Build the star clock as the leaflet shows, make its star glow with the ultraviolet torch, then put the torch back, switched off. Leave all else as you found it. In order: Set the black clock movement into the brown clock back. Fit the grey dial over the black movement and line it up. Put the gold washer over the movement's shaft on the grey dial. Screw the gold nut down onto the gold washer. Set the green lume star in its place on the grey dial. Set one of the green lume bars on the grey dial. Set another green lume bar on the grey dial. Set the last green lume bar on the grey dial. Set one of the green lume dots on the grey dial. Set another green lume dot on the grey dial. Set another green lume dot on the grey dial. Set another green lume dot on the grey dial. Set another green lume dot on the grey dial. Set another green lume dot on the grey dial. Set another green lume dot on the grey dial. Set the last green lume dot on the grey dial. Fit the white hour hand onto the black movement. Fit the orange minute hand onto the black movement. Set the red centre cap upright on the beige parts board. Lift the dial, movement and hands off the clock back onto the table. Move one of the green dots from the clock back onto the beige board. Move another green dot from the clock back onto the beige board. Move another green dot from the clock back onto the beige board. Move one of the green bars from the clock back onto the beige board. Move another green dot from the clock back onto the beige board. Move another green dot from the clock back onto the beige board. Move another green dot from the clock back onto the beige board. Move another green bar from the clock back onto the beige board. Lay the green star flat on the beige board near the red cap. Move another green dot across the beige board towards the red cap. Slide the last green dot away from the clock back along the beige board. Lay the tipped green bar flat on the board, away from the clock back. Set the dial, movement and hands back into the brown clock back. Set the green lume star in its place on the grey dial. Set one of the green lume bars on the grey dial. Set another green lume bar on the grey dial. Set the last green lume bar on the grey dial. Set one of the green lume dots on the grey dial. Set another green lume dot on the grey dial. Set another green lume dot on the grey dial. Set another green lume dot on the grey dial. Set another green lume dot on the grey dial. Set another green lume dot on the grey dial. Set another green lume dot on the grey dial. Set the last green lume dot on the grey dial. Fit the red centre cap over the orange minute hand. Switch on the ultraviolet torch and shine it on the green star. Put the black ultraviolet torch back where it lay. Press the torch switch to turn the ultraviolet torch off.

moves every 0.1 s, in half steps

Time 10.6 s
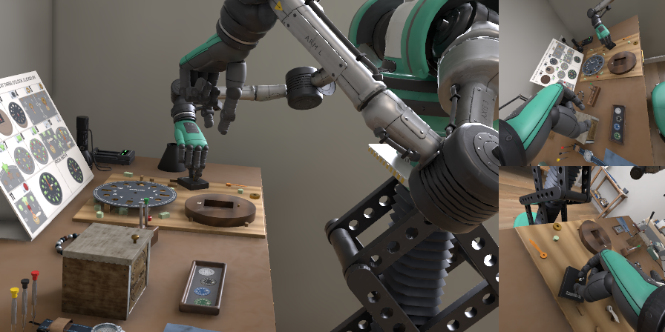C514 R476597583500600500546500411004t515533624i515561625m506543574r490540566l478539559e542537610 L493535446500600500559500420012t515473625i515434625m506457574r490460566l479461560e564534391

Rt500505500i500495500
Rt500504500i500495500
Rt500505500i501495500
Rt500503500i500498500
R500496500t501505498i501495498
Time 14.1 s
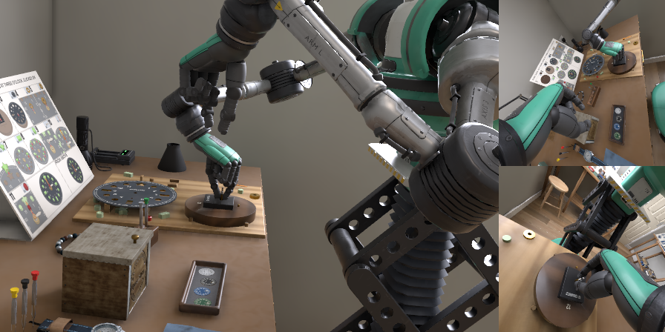C514 R496592535502600499598497481000t515538624i516555625m507545564r490542556l478542551e526533594 L493535446500600500559500420012t515473625i515434625m506457574r490460566l479461560e564534391

R500508500
R502510501
R502510501
R500510500
R500508500
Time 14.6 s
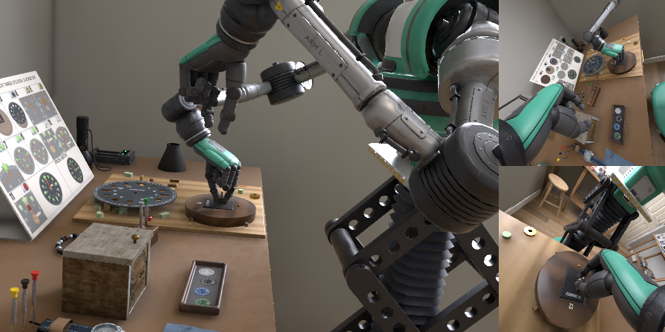C514 R496595535502600498598497481000t515538624i516555625m507545564r490542556l478542551e526534594 L493535446500600500559500420012t515473625i515434625m506457574r490460566l479461560e564534391

hold
R500502500
hold
hold
hold
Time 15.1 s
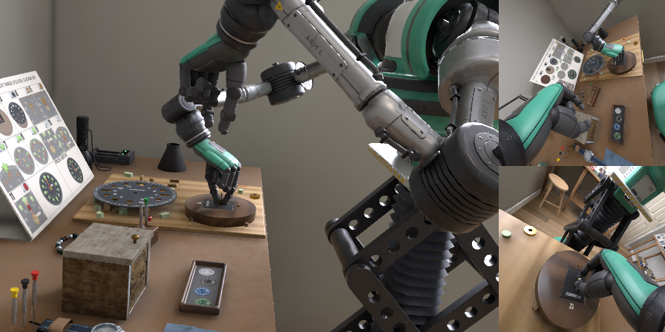C514 R496595535502600498598497481000t515538624i516555625m507545564r490542556l478542551e526534594 L493535446500600500559500420012t515473625i515434625m506457574r490460566l479461560e564534391

R500500500t501506498i501494498 L482496529499504502500
R500498500t500499500i500499500 L463496560498508503500
R500496500i500501500 L447514585500514504500
R499490502500502500500t500499500i500502500 L443536596499520506500
R495460504498512499500t500499500i500502500 L441552600497522508500
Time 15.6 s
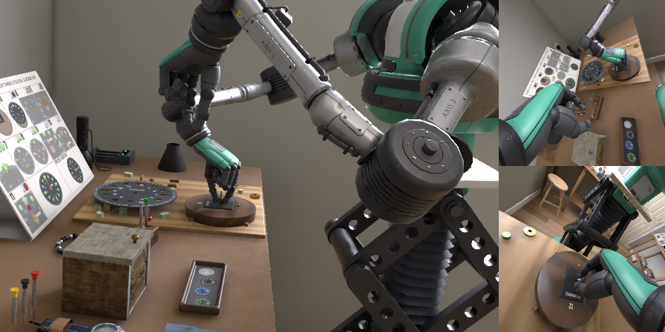C514 R495594535502600498598497479000t515536624i516557626m507545564r490542556l478542551e526534594 L481540463497600498550500413012t515473625i515434625m506457574r490460566l479461560e551536399

R486428510496524500500t500498500i499503500 L441560600499522509500
R464412525494542501500t500492500i499508500m500500502r500500503l501498502 L443564599501522510500
R441416539492556502500i499508500m500497504r500499504l500499503e510466544 L445566597501522510500
R420436549492564502500t500494500m500499507r500498508l501498505e511468540 L446568596501522510500
R406460557491564504500m500500504l500499503e509476527 L445574593499522509500
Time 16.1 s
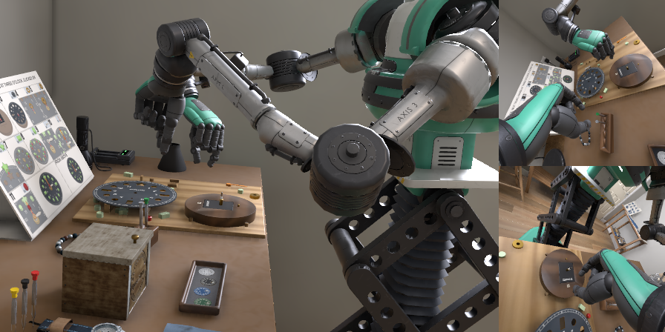C514 R481575543498600492579496439011t515528624i515566626m507543569r490540562l478540555e528527603 L466557488490600499531502405012t515473625i515434625m506457574r490460566l479461560e537542417

R399484560492564505500m500500503 L446576591501522510500
R398504562491564506500m500500502r500500502l500500502 L447576590501522510500
R402526559493564507500m500501503r500500502 L448582588501520510500
R406542557495564509500m500500502 L449584586503520511500
R415562551496564510500m499500502l500500502 L453590579503522511500
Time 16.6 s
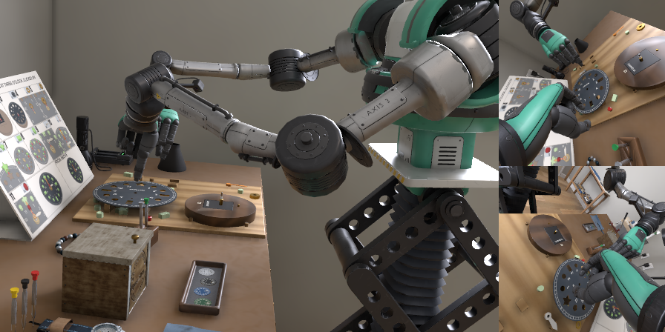C514 R455579559488599490533494406012t515527624i515566626m507543572r490540566l478540558e529526605 L452578511484599502512504401012t515473625i515434625m506457574r490460566l479461560e529543437

R427574542498562511500m499500502 L459590571503522511500
R454572525499552509500 L473578551502516508500
R478558512500536507500l501499501e520518510 L486558531501512506500
R495532504501518506500 L495534511
hold
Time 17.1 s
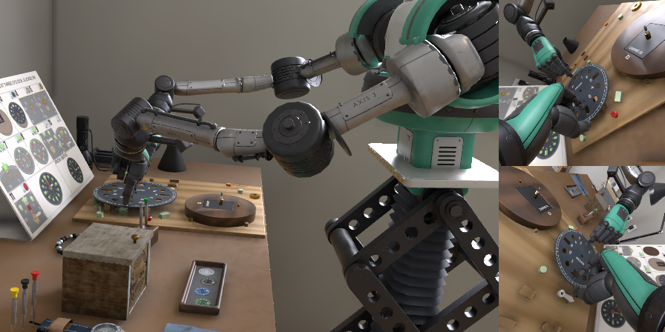C514 R446593564480598495501495400012t515527624i515566626m506543574r490540566l479539560e532531605 L446593520480598504501505400012t515473625i515434625m506457574r490460566l479461560e525541453

hold
R501502498
R501504498 L500502500
R501514498 L499508497
R502522497 L499514494
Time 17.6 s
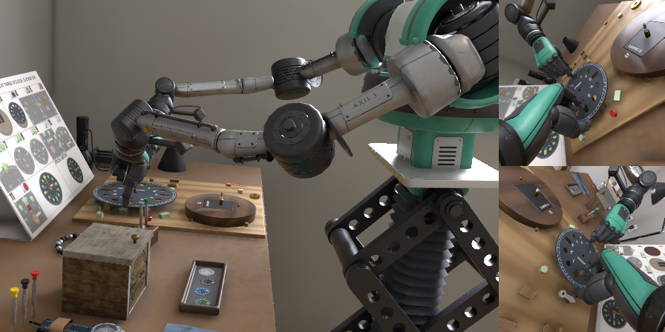C514 R447595564479598495501495400012t515527624i515566626m506543574r490540566l479539560e532531605 L446594519479598504501505400012t515473625i515434625m506457574r490460566l479461560e525541453

R502524497 L500516496500498500500
R501516498 L500514500
R500510500 L500510500
R500508500 L501512498500500500500
hold
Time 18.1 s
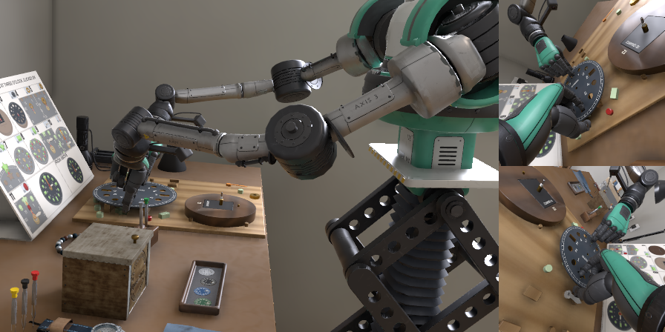C514 R447598564479598495501495400012t515527624i515565626m506543574r490540566l479539560e532533603 L446597519479598505501505400012t515473625i515434625m506457574r490460566l479461560e526542453

L497504501
Li500499500
Ri499502500 L500498500
R500500500
Rt500503500i500498500 Lt500496500i500502500
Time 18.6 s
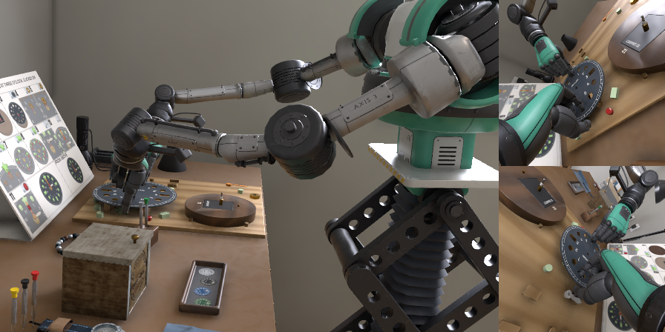C514 R447598564479598495501495400012t515527624i515565625m506543574r490540566l479539560e532533603 L446597519479598505501505400012t515473625i515434625m506457574r490460566l479461560e526542453

Rt500505500i500496500 Lt500494500i500504500
Rt500505500i500495500
Rt500505500i501495500 Lt500495500i500505500
Rt501505498i501494498 Lt501500500i500505500
R500500500t502516495i503484495m500500498r500500498l500500498 Li501506500
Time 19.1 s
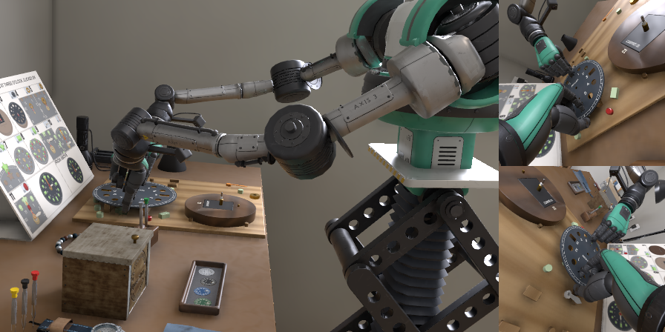C514 R447598563479598495501495400006t515532624i516562626m506544574r490540566l479539560e532533603 L446597519479598505501505400006t515468625i515438626m506457574r490460566l479461560e526542453

Rt503524490i504477490m500500497r500500497 Li501507500
Rt501516495i502485495l501500497 Lt500492498i501506498
Rt501511497i501489496m500500497r500500497 Lt501480494i502515494m500500498r500500497l500500498
Rt500507498i500494498m500500497r500500497l501501497 Lt503471488i505524488m500500497l501500497
Rt501506498i501495498m500500497r500500497 Lt503470487i505527487m500500497r500500497
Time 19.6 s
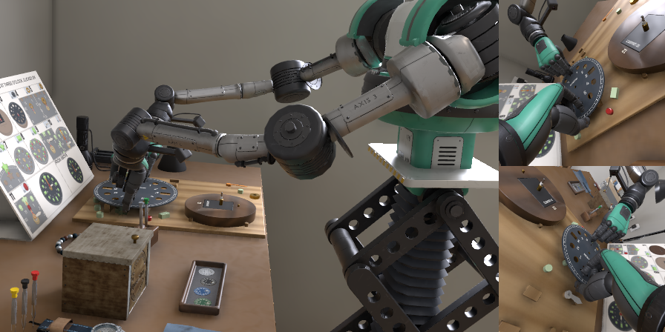C514 R447599563479598495501495400000t516538623i517554623m506544569r491540562l479539555e532533603 L446597519479598505501505400003t515466624i516441625m506457572r490460564l479461558e526542453

R500496500t501507498m500500497r500500497l500500498 Lm500500497r500500497l501499497
Rm500500497r500500497l500500498 L500496500m500500497r500500497
R500492500i501494499m500500497l500500498 L500492500m500500497r500500497l500500498
R500490500 L500490500t504472488m500500497r500500497l500500498
R500484500499500497500t500508498m500500497r499501498l500501498 L500484500499500497500
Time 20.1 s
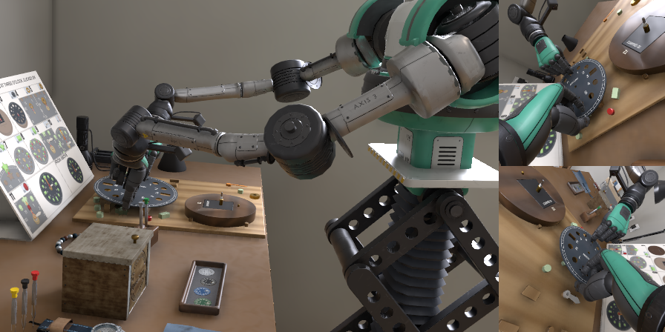C514 R447597563480598495501495400000t516538623i517555624m506544565r491540558l479540553e532533603 L446596519479598505502505400002t515466624i517441626m506456567r490460560l479460554e526542453

R500478500500502493500i501492497 L500478500500500493500m500500497r500499497l500499498
R503470499500502488500 L503472499499500490500
R508468498500500488500t501509497i501491497m500501499r500502499l500501499 L508468498500500488500m500500497l500499498
R524468496501498491500t501512496i501489496 L524466496501502491500
R542470493t502515494i502487495 L540470492500500493500m500499498r500499499l500499499
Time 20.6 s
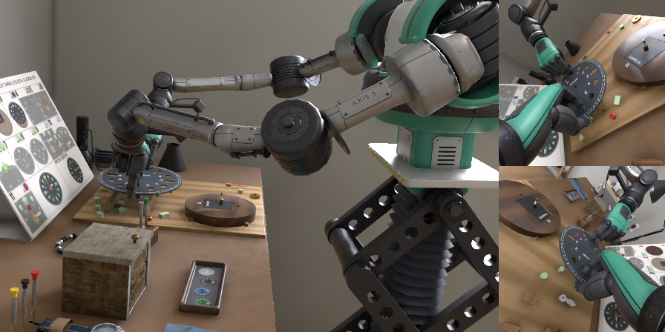C514 R450590563488599495500495400000t515538623i517554624m506545563r490542556l478541551e531530605 L449589519487599505502506400002t515466624i517441626m506456564r490459557l478459552e524540452

R566476492499500497500t502518493i503485494r500501499 L566478489
R585482489t502520492i503483492e560490563 L584484486
R600492487t502521491i503480491e571484565 L599492484r499499499
R611498484t502521491i501480490e574478562 L608496482
R613504485e574472555 L610502481
